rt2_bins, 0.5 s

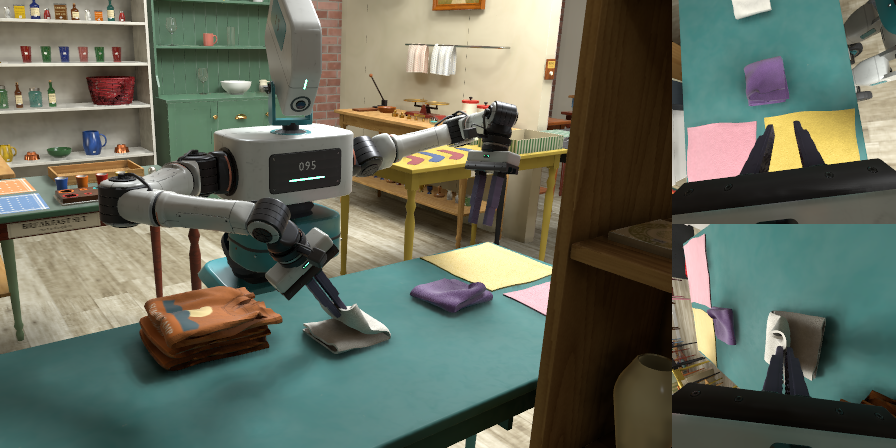R 491 -145 846, -7 61 -79, -6 -79 -60, 5. L 410 333 932, 13 -31 -94, -99 -1 -14, 36. Base. Camera 1396 -782 1350, -79 55 -29, 57 82 2

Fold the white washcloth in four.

0 128 115 108 149 129 126 250 128 128 128 128 128 128 184 128 128 128
